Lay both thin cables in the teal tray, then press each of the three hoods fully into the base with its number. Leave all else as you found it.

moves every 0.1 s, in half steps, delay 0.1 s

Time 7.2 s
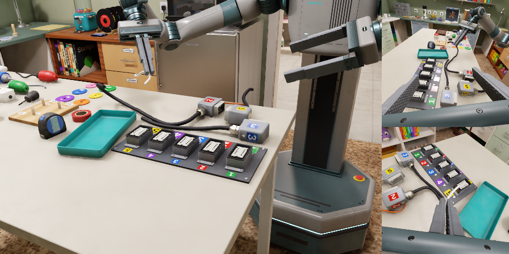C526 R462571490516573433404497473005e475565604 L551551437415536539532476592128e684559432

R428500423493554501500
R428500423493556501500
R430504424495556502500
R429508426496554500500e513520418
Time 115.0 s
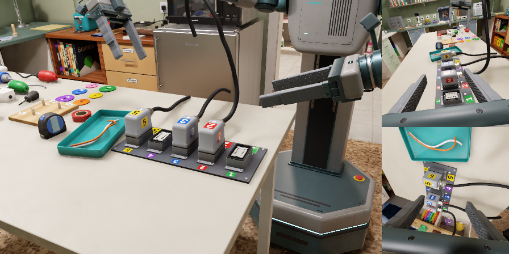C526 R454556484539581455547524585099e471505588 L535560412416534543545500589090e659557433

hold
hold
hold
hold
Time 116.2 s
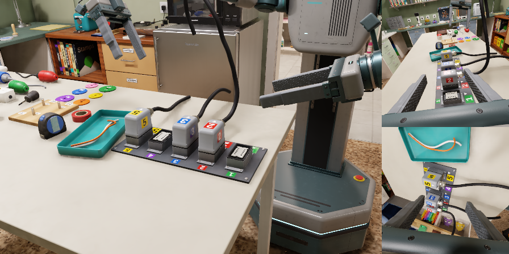C526 R454556484539581456547524585099e471505588 L535560412416534543545500589090e659557433

done
